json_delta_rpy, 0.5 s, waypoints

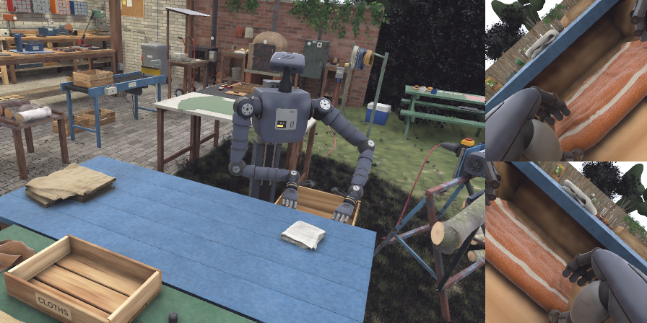R 401 -23 696, 35 -16 -92, 84 -38 39, 52, tips 15 13 124, 21 81 125, 4 80 125, -12 81 122, -27 83 110. L 539 152 694, 24 -30 -92, -56 73 -39, 53, tips 15 -13 124, 21 -80 125, 4 -81 125, -12 -81 122, -28 -83 109. Base. Camera 1848 -765 1621, -88 28 -38, 26 96 9

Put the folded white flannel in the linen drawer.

{"right": {"position": {"x": -17.5, "y": 13.6, "z": 17.3}, "rotation": {"roll": 1.5, "pitch": 3.3, "yaw": 0.1}, "grip": 0.55, "thumb": {"thumb_x": 0.1, "thumb_y": -0.2, "thumb_z": -0.5}, "index": {"index_x": -0.1, "index_y": -0.2, "index_z": 0.0}, "middle": {"middle_x": 0.0, "middle_y": -0.1, "middle_z": 0.0}, "ring": {"ring_x": 0.0, "ring_y": 0.1, "ring_z": 0.0}, "little": {"little_x": 0.1, "little_y": -0.1, "little_z": 0.0}}, "left": {"position": {"x": -17.3, "y": 14.3, "z": 18.6}, "rotation": {"roll": 2.4, "pitch": 2.5, "yaw": 0.1}, "thumb": {"thumb_x": 0.1, "thumb_y": 0.7, "thumb_z": 0.0}, "index": {"index_x": 0.0, "index_y": 0.2, "index_z": 0.0}, "middle": {"middle_x": -0.1, "middle_y": -0.4, "middle_z": 0.1}, "ring": {"ring_x": 0.0, "ring_y": -0.2, "ring_z": 0.0}}}
